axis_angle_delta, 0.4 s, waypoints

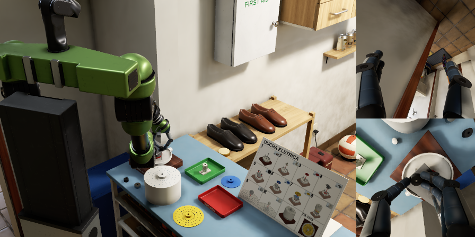R 594 -90 1002, 0 1 -100, -34 94 1, 20, tips 0 -19 146, 12 18 147, -12 18 147. L 532 686 1112, 33 34 -88, -94 6 -33, 126, tips 0 75 145, 12 -74 147, -12 -74 147. Base. Camera -994 -765 2129, 82 30 -49, 34 -94 -2

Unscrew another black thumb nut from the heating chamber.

right position: 0.1 0.0 0.1; rotation: -0.03 0.02 1.00 11.4; gripper: 0.1; thumb: 0.0 1.1 -0.4; index: 0.0 -0.8 -0.3; middle: 0.0 -0.9 -0.3
left position: 0.0 0.0 0.0
